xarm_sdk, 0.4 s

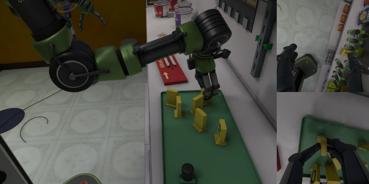R 519 -422 1025, 9 -16 -98, -47 -88 10, 6, tips 0 -12 144, 12 13 146, -12 10 146. L 640 496 1054, 14 3 -99, 82 -56 10, 126, tips 0 75 145, 12 -74 147, -12 -74 147. Base. Camera 7 -724 1438, 50 65 -57, 75 -66 -10
right.set_servo_cartesian([518.6, -421.6, 1025.1, 174.0, -8.8, -27.1])
right.set_gripper_position(41)
right.move_thumb(0.0, -11.6, 143.5)
right.move_index(11.5, 12.9, 145.6)
right.move_middle(-11.5, 10.2, 146.2)
left.set_servo_cartesian([639.6, 496.2, 1053.7, 174.2, -6.1, 56.3])
left.set_gripper_position(850)
left.move_thumb(0.0, 75.2, 145.4)
left.move_index(11.5, -74.1, 146.5)
left.move_middle(-11.5, -74.1, 146.5)
base.move(0.0, 0.0, 0.0)

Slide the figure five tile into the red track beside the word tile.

right.set_servo_cartesian([522.3, -412.2, 1047.9, 178.6, -16.7, -30.7])
right.set_gripper_position(0)
right.move_thumb(0.0, 15.8, 127.1)
right.move_index(11.5, -9.9, 134.1)
right.move_middle(-11.5, -13.7, 133.4)
left.set_servo_cartesian([639.5, 496.3, 1053.8, 174.1, -6.1, 56.3])
base.move(-0.1, 0.3, 0.0)
